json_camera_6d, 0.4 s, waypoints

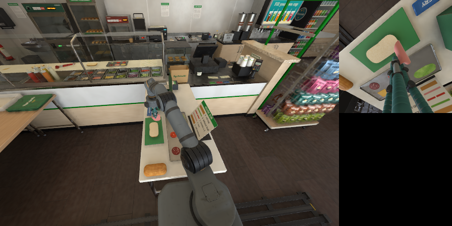R -120 26 956, 0 71 71, -24 -68 69, 8. Camera 843, 0 -71 -71
{"arm": {"position": [-0.120, 0.026, 0.956], "rotation": [-0.971, 0.173, -0.167, -0.241, -0.685, 0.688], "gripper": 0.008}}

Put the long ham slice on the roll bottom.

{"arm": {"position": [-0.140, 0.050, 0.951], "rotation": [-0.965, 0.189, -0.182, -0.262, -0.681, 0.684], "gripper": 0.009}}
